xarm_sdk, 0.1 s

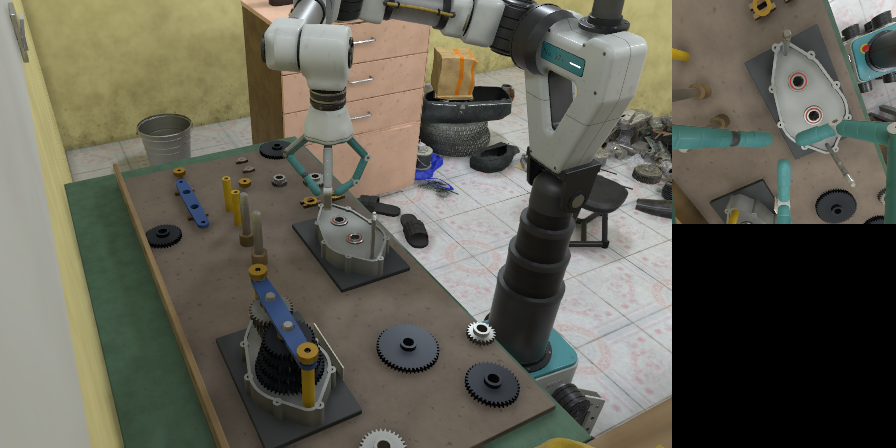R 553 6 980, 0 0 -100, -63 77 0, 29, tips 0 -21 168, 18 10 168, -18 10 168. Base. Camera 870 830 1563, -31 -76 -57, -93 37 1
arm.set_servo_cartesian([552.7, 6.1, 980.1, 179.9, -0.1, -140.8])
arm.set_gripper_position(139)
arm.move_thumb(0.0, -20.7, 167.7)
arm.move_index(18.0, 10.4, 167.5)
arm.move_middle(-17.9, 10.1, 167.5)
base.move(0.0, 0.0, 0.0)

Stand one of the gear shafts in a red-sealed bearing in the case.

arm.set_servo_cartesian([617.4, -11.0, 978.9, 180.2, 0.1, -142.8])
arm.set_gripper_position(138)
arm.move_thumb(0.0, -20.9, 167.3)
arm.move_index(18.1, 10.3, 166.9)
arm.move_middle(-18.0, 10.0, 167.0)
